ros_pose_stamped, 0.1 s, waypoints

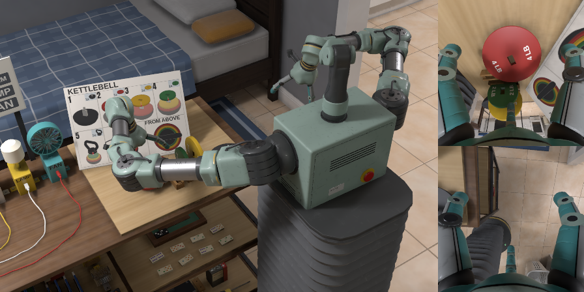R 466 -201 1049, 37 1 -93, -38 -91 -16, 142, tips 0 -84 146, 72 42 146, -73 42 146. L 547 373 932, 0 -21 -98, 90 42 -9, 142, tips 0 91 142, 79 -46 141, -79 -46 142. Base. Camera -861 787 2202, 68 -34 -65, -48 -88 -4
right_pose: {position: {x: 0.4655, y: -0.2006, z: 1.0494}, orientation: {x: -0.960, y: 0.205, z: -0.183, w: 0.044}}
right_gripper: {position: 0.1421}
right_thumb: {thumb_x: 0.0000, thumb_y: -0.0837, thumb_z: 0.1456}
right_index: {index_x: 0.0722, index_y: 0.0417, index_z: 0.1456}
right_middle: {middle_x: -0.0726, middle_y: 0.0418, middle_z: 0.1457}
left_pose: {position: {x: 0.5467, y: 0.3734, z: 0.9323}, orientation: {x: 0.532, y: 0.840, z: -0.087, w: 0.057}}
left_gripper: {position: 0.1421}
left_thumb: {thumb_x: 0.0000, thumb_y: 0.0910, thumb_z: 0.1417}
left_index: {index_x: 0.0789, index_y: -0.0458, index_z: 0.1414}
left_middle: {middle_x: -0.0788, middle_y: -0.0456, middle_z: 0.1415}
base: {forward: 0.0000, left: 0.0000, turn_left: 0.000}

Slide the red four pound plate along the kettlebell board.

right_pose: {position: {x: 0.4655, y: -0.2015, z: 1.0501}, orientation: {x: -0.959, y: 0.213, z: -0.181, w: 0.043}}
right_gripper: {position: 0.1417}
right_thumb: {thumb_x: 0.0000, thumb_y: -0.0844, thumb_z: 0.1452}
right_middle: {middle_x: -0.0729, middle_y: 0.0419, middle_z: 0.1453}
left_pose: {position: {x: 0.5462, y: 0.3730, z: 0.9308}, orientation: {x: 0.532, y: 0.840, z: -0.085, w: 0.058}}
left_thumb: {thumb_x: 0.0000, thumb_y: 0.0905, thumb_z: 0.1417}
left_index: {index_x: 0.0781, index_y: -0.0456, index_z: 0.1417}
left_middle: {middle_x: -0.0780, middle_y: -0.0451, middle_z: 0.1418}
base: {forward: 0.0000, left: 0.0003, turn_left: -0.001}
